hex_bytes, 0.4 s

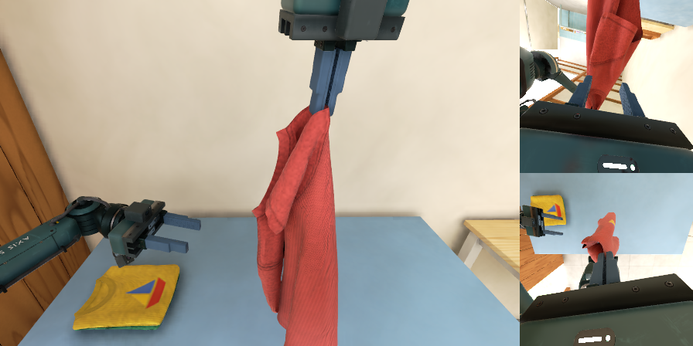R 75 66 299, -4 98 18, 97 0 22, 2. L -135 321 354, 98 9 -16, 17 0 99, 51. Base. Head 0 28. Camera 1442, 0 47 88, 100 0 0

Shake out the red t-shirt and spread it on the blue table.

7FC7F880779E815A07FFF7CA7948786CE7F87E88A7800800800800800
